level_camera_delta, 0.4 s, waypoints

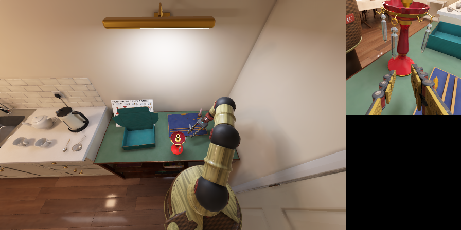R 166 949 533, -72 49 -48, -60 -11 79, 33. Base. Camera 1080, 0 78 62, 100 0 0

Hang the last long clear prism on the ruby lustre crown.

R508516540532470474500 B500500500
